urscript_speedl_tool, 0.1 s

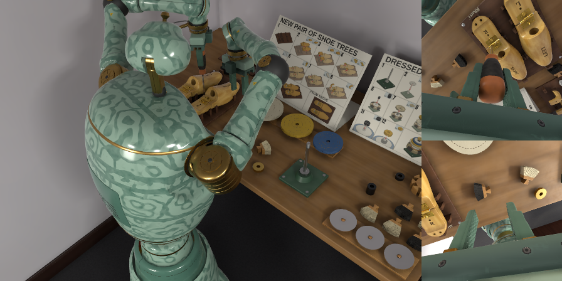R 46 937 1188, 4 98 -18, 67 -16 -72, 45. L -86 874 1287, 0 100 0, 11 0 99, 29. Base. Camera 1982, -4 71 71, 100 6 0

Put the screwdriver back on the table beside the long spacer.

speedl(in_tool([0.009, -0.003, -0.035, 0.35, -0.47, 1.18]), a=5) # right
rq_move(144) # right
speedl(in_tool([-0.023, -0.002, -0.007, 0.06, -0.05, -1.43]), a=5) # left
rq_move(211) # left
set_base([0.000, 0.000, 0.00])
